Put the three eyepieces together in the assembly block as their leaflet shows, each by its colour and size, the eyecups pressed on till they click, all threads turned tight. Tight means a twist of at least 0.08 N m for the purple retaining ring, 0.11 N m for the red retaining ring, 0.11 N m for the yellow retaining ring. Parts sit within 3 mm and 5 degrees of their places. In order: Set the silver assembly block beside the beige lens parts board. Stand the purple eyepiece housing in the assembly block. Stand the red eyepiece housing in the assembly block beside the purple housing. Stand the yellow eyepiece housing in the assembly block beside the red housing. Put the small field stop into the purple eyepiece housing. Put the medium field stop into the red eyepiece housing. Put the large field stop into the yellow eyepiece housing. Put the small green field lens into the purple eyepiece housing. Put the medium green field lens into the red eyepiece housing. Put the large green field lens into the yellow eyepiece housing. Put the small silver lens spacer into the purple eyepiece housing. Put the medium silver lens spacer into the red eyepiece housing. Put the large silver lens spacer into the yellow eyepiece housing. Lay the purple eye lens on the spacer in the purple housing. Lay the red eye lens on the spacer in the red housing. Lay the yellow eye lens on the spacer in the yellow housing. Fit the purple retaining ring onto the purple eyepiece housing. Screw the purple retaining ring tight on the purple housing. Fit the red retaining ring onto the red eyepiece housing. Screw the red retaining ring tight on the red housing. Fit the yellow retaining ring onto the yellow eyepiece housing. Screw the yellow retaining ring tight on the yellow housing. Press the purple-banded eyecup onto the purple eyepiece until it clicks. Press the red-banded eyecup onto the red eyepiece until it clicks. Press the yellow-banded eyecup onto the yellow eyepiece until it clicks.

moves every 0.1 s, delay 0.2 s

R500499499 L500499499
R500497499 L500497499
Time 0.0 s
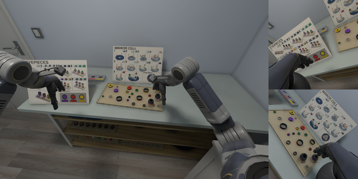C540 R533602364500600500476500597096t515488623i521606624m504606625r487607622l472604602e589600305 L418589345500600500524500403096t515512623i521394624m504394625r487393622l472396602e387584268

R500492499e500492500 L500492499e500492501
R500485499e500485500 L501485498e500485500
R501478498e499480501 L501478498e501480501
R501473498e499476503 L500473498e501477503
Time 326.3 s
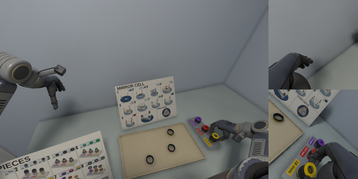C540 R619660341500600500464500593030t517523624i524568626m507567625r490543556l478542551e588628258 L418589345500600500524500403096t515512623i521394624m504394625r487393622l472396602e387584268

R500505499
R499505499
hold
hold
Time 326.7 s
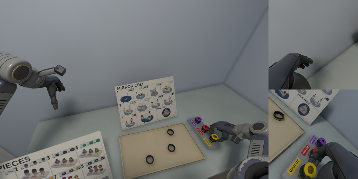C540 R619662341500600500463499593030t516523624i524568626m507567625r490543556l478542551e588629258 L418589345500600500524500403096t515512623i521394624m504394625r487393622l472396602e387584268

hold
R500501499500520500500t501517496
R500501499499540500500t501518495i498490497e463519494
R499501499500547500500
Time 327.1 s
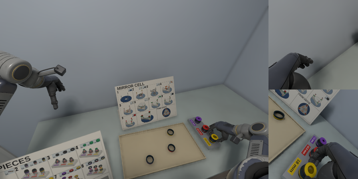C540 R619662341500600500475500597030t516523624i524568626m507567625r490543556l478542551e585630257 L418589345500600500524500403096t515512623i521394624m504394625r487393622l472396602e387584268

R499501499500548500500m500493498
R500501499500548500500
R500501499500548500500
R500501499500548500500
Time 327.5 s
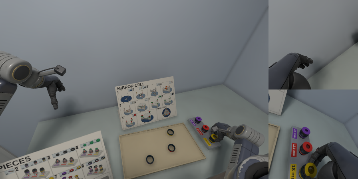C540 R619663341500600500544500590029t515523624i523567625m507568625r490543556l478542551e570637256 L418589345500600500524500403096t515512623i521394624m504394625r487393622l472396602e388584268

R500501499500548499500
R500501499500548499500e510496517
R500501499500548500500
R500501499500548500500
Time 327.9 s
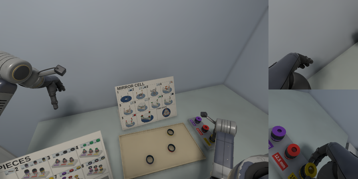C540 R619663341500600500592500539029t514523624i523567625m507568625r490543556l478542551e568637261 L418589345500600500524500403096t515512623i521394624m504394625r487393622l472396602e388584268

R500501500499548500500
R500501500499548500500
R500500500500545500500
R499500499500528500500
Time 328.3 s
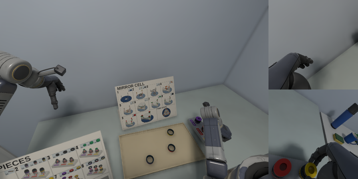C540 R619663341500600500595500469029t514523624i523567625m507568625r490543556l478542551e574631276 L418589345500600500524500403096t515512623i521394624m504394625r487393622l472396602e387584268

R499500499500510500500
hold
hold
R500500500t503514497i499493498m499494498
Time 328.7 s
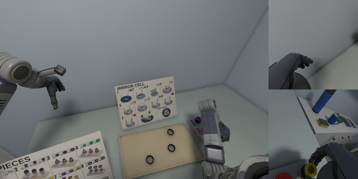C540 R619662341501600500584500446029t514523624i523567625m507568625r490543556l478542551e575629282 L418589345500600500524500403096t515512623i521394624m504394625r487393622l472396602e387584268

R500499500t501505499i500498499m500498499
Rt500499500i500501500m500501500
R500499500500497500500t500498500i500502500m501502500
R500499499500478500500t500497500i500503500m500503500e500507481
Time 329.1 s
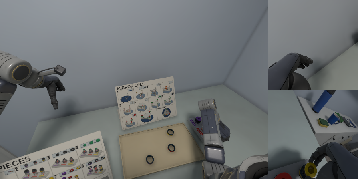C540 R619662341500600500584500446031t515522624i524569625m506569625r490543556l478542551e575629282 L418589345500600500524500403096t515512623i521394624m504394625r487393622l472396602e387584268

R500500499500457500500t500496500i500504500m500504500
R499500498500449500500t500495500i500506500m500506500r500500503l501498502
R499499498500447500500t500498500i500504500r500499504l500499502
R499499499500448500500m500502500r500498507l501498506
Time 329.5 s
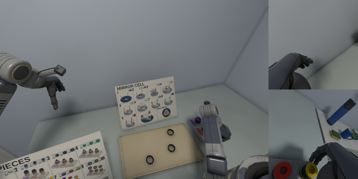C540 R619663341500600500600500496040t514518624i524573625m507573625r490542556l478542551e572634269 L418589345500600500524500403096t515512623i521394624m504394625r487393622l472396602e387584267

R500499499501449500500r500499504l500499503
R501500499501449500500r500500504l501498504e495503481
R501500499500449500500r500500502l500499503
R501500499500449500500r500500502
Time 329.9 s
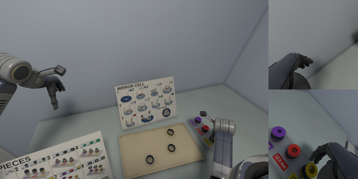C540 R619663341500600500573500568043t514518624i524575625m507576625r490541562l478539556e567637257 L418589345500600500524500403096t515512623i521394624m504394625r487393622l472396602e387584268

R501500498501447500500r500500502
R501500498500446501500r500500502l500500501
R500499499500446501500
R500499499500447501500r500499501e547475512
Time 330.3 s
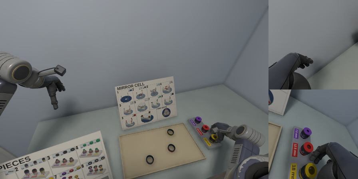C540 R619663341500600500503500600043t514518624i524575625m507576625r490541565l478539559e577634257 L418589345500600500524500403096t515512623i521394624m504394625r487393622l472396602e387584268

R500499498500447501500
R500499498500446500500
R500499499500446500500
R500499499500447501500
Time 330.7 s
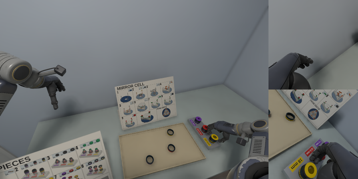C540 R619663341500600500430500571043t514518624i524575625m507576625r490540566l478539559e596622264 L418589345500600500524500403096t515512623i521394624m504394625r487393622l472396602e387584268

R500498499500447501500
R499498499500447500500
R499499499500448500500
R499498498500465500500
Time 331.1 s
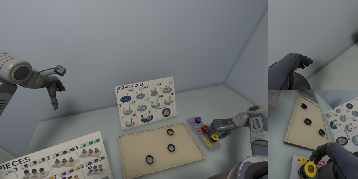C540 R619663341500600500400500498043t514518624i524575625m507576625r490540566l478539559e604605284 L418589345500600500524500403096t515512623i521394624m504394625r487393622l472396602e387584268

R500498498500487500500
hold
hold
hold
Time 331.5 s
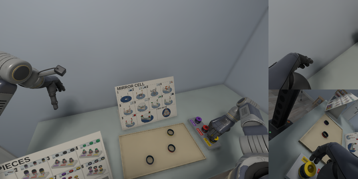C540 R619662341499600499406499467043t514518624i524575625m507576625r490540566l478539559e603598292 L418589345500600500524500403096t515512623i521394624m504394625r487393622l472396602e387584267

hold
Rt501505500i500495500m500495500
hold
Ri500495500m500495500
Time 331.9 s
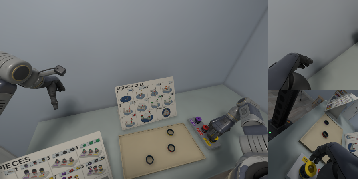C540 R619663341499600499405499467041t515518624i524575625m507575625r490540566l478539559e603598293 L418589345500600500524500403096t515512623i521394624m504394625r487393622l472396602e387584267

R499499498t500503500i500498500m500495500
Rt500503500i500501500m500495500
Rt500500501i500501500m500499500
Rt500504499i500496499m500498499r500500499
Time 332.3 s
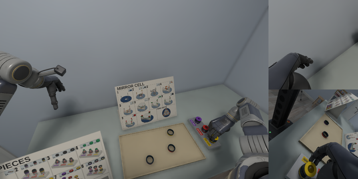C540 R619663341499600499405499467033t515523624i524572626m507569626r490540566l478539559e603599292 L418589345500600500524500403096t515512623i521394624m504394625r487393622l472396602e387584268

Rt501511498i499493499m500495498r500500497l501501498
Rt501509498l501501497
R499501498t501509498r500500497
R499502498500508500500t501510498m499495498r500500497l501500498
R500502499500528499500t501511498i499494499m499494498r500500497l501500498
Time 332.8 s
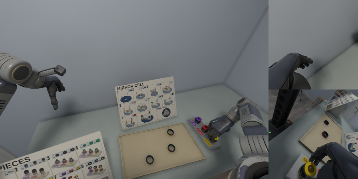C540 R619663341499600499405499467031t515524624i524570625m507569625r490540563l479540557e603599292 L418589345500600500524500403096t515512623i521394624m504394625r487393622l472396602e387584267

R500501499500546499500t501512497i499493498r500500497l500500498e505532455
R500501498501553500500t501514497i499492498m500493498r500500497l500500498
R499501498501554500500t501515496l500500498
R499501499501554500500r500501497l500501498
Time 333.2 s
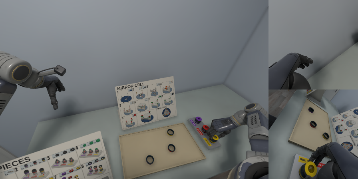C540 R619663341500600499403500525030t515524624i524570625m506568625r490540560l479540554e604610276 L418589345500600500524500403096t515512623i521394624m504394625r487393622l472396602e387584268

R499501499500554500500l500501498
R499500499500554500500
R499500500501554500500e458530476
R499501500501555500500t503515497r499501499l500501499
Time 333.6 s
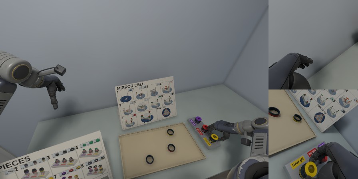C540 R619663341500600499451501587030t514524624i524569625m506568625r490541557l479540552e590627261 L418589345500600500524500403096t515512623i521394624m504394625r487393622l472396602e387584268

R499501500500555500500
R499500499500554500500
R499500500500553500500r500502499
R499500500501552499500e473506507
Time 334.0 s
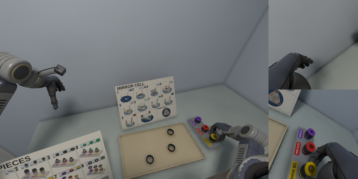C540 R619663341500600500530501595030t515524624i524569625m506568625r490542556l478541551e572636256 L418589345500600500524500403096t515512623i521394624m504394625r487393622l472396602e387584268

R499501500500552499500e479503515
R499501500500553499500
R499501500500554499500
R500501500500554500500
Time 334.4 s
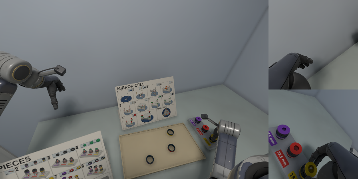C540 R619663341500600500589500546030t515524624i524569625m506568625r490543556l478542551e565637261 L418589345500600500524500403096t515512623i521394624m504394625r487393622l472396602e388584268

R500501500500554500500
R500500500500554499500
R500500500499547499500
R500500500499527500500
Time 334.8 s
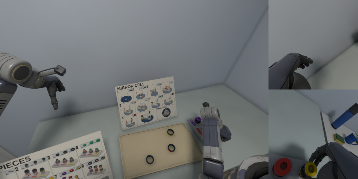C540 R619663341500600500595500468030t515524624i524569625m506568625r490543556l478542551e571632277 L418589345500600500524500403096t515512623i521394624m504394625r487393622l472396602e387584268

R500500500500509500500
R500500499
hold
Rt502510498i499495499m500496499
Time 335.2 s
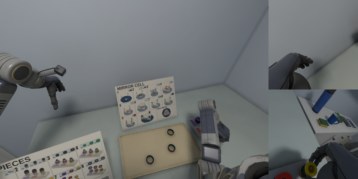C540 R619663341501600500584499446030t515524624i524569625m506568625r490543556l478542551e572629283 L418589345500600500524500403096t515512623i521394624m504394625r487393622l472396602e387584268

Rt500502500i500499500m500499500
Rt500499500i500501500m500501500
Rt500498500i500502500m500502500
Rt500497500i500504500m500504500
Rt500496500i500504500m500504500
R500499499
Rm500503500r500499502l500499501
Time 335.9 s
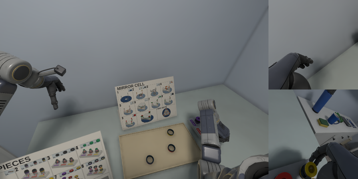C540 R619663341500600500584499446036t514521624i524573625m506572625r490543556l478542551e572629283 L418589345500600500524500403096t515512623i521394624m504394625r487393622l472396602e387584268

Ri500501500r500496503l501497503
Rr500499505l501498505
Rr500499504
R500499499r500502505l500500503
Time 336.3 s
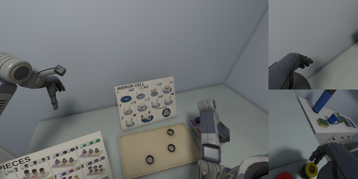C540 R619663341500600500584499446042t514518624i524575625m506575625r490540559l479539554e572629283 L418589345500600500524500403096t515512623i521394624m504394625r487393622l472396602e387584268

R500498500500493500500t501500500r500499505l500501503
R500498500500473500500l500500503
R500499499500455500500r500499503
R499500498500448501500
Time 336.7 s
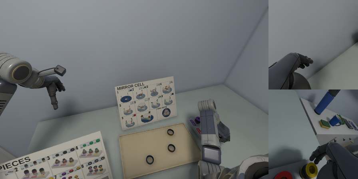C540 R619663341500600500593500462042t515518624i524575625m506575625r490540565l478540558e571631278 L418589345500600500524500403096t515512623i521394624m504394625r487393622l472396602e387584267

R499499498501447501500l500500501
R500499499501448500500
R500500499501449499500e492506476
R500500500500450500500e504502481
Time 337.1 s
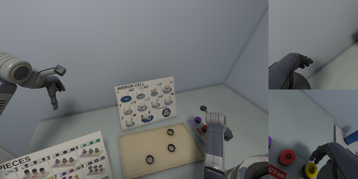C540 R619663342499600500592501539042t515518624i524575625m506575625r490540566l478539559e564637263 L418589345500600500524500403096t515512623i521394624m504394625r487393622l472396602e387584268

R500500499500449500500e514498487
R501500499501448500500
R501500499501447501500e532491499
R500499499500446501500
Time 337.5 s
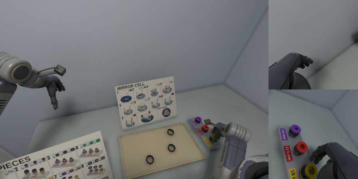C540 R619663342501600500538500592042t515518624i524575625m506575625r490540566l478539559e569637257 L418589345500600500524500403096t515512623i521394624m504394625r487393622l472396602e387584268

R501500498500446501500
R500500498500446501500
R499499499500446501500
R500498499500447500500
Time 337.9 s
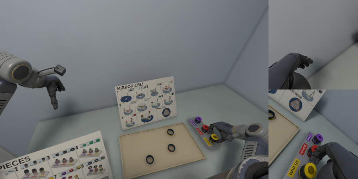C540 R619663341500600500459500591042t515518624i524575625m506575625r490540566l478539559e587629261 L418589345500600500524500403096t515512623i521394624m504394625r487393622l472396602e387584268

R500499499500447500500e537461533
R499499499500447501500
R500498498500447500500
R500499499500447500500
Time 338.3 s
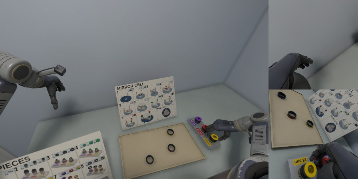C540 R619663341500600500406500534042t515518624i524575625m506575625r490540566l478539559e602613275 L418589345500600500524500403096t515512623i521394624m504394625r487393622l472396602e387584268

R500499499500451500500
R499498498500469500500
R499498498
hold
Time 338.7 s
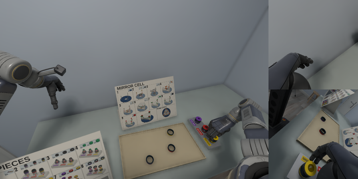C540 R619662341500600499405500468042t515518624i524575625m506575625r490540566l478539559e603599292 L418589345500600500524500403096t515512623i521394624m504394625r487393622l472396602e387584267

hold
hold
hold
R499500499
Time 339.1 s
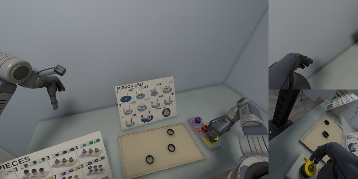C540 R619662341500600500406500467042t515518624i524575625m506575625r490540566l478539559e602599293 L418589345500600500524500403096t515512623i521394624m504394625r487393622l472396602e387584268

R499500499
hold
R499499498
hold
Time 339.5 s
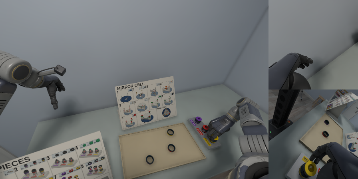C540 R619663341500600499406500467042t515518624i524575625m506575625r490540566l478539559e603599293 L418589345500600500524500403096t515512623i521394624m504394625r487393622l472396602e387584268

hold
Rt500505500i500495500m500495500
hold
hold
Rt500504500i500495500m500495500
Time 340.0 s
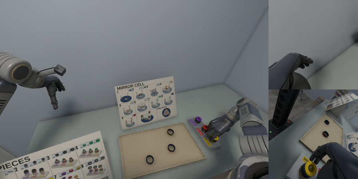C540 R619663341500600499406500467038t515520624i524573625m506573625r490540566l478539559e603599292 L418589345500600500524500403096t515512623i521394624m504394625r487393622l472396602e387584268

Rt500504500i500501500m500495500
Rt500499500i500501500
Rt500505499i499497499m500498499r500500499
Rt501512497i499493499m500496498r500500497l501500497
Rt500510498i499494499m500497498
Rt500508499i500496500r500500497
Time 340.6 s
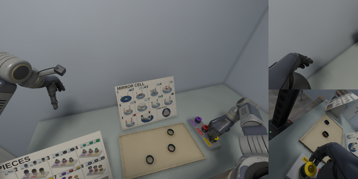C540 R619663341500600499406500467032t515523624i524571625m506569625r490540566l478539559e603599292 L418589345500600500524500403096t515512623i521394624m504394625r487393622l472396602e387584268

R499500499t500509498i500495499m500496498r500500497l501501498
R499501499t501511498i500494499m500495499r500500497l501501498
R499502499500512500500r500500497l500500498
R500502499501533500500t501512497i499493498m500494498r500500497l500500498
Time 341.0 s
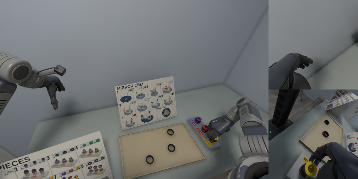C540 R619663341500600499406500467030t515524624i524570625m506569625r490540562l479540556e602599293 L418589345500600500524500403096t515512623i521394624m504394625r487393622l472396602e387584268

R500501498501548500500t501513497i498492498m500494498l500500498e502535454
R500501498500553500500t501515496m500493498r500501497l500501498
R499501499500554500500i498492498l500501498
R499501499500555500500t502515496
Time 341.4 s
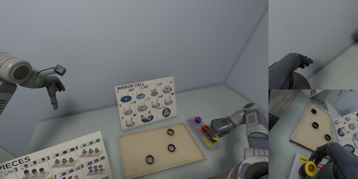C540 R619663341500600500402500519029t515525624i524570625m506568625r490540559l479540553e602612276 L418589345500600500524500403096t515512623i521394624m504394625r487393622l472396602e387584268

R498501499501555500500r499501499l500501499e466538463
R498500499501554500500
R498500499500554500500
R499501500500554500500t503516496m500494498r500501499
